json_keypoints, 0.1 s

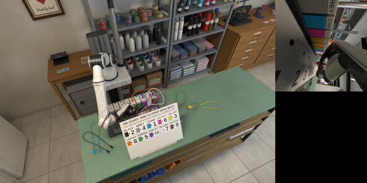R 565 102 936, 26 81 -52, -91 39 14, 0, tips 25 53 154, 26 80 157, 9 64 89, -15 61 79, -31 59 72. Base. Camera 1258 -79 1960, -66 19 -73, 35 93 -7
{"arm": {"points": [533.4, 4.6, 998.3, 574.2, 98.1, 934.1, 556.0, 105.8, 937.0], "thumb": [24.6, 52.6, 154.2], "index": [25.6, 80.3, 157.4], "middle": [9.0, 64.5, 88.7], "ring": [-14.8, 61.2, 79.4], "little": [-31.4, 59.4, 72.0]}, "base": [0.0, 0.0, 0.000]}

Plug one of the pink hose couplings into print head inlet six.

{"arm": {"points": [533.7, 4.7, 995.0, 574.4, 97.9, 930.6, 556.2, 105.7, 933.4], "thumb": [29.2, 75.0, 141.6], "index": [30.7, 58.7, 144.0], "middle": [9.1, 64.5, 88.9], "ring": [-15.1, 61.5, 79.2], "little": [-30.8, 59.7, 71.3]}, "base": [0.0, -0.1, 0.000]}
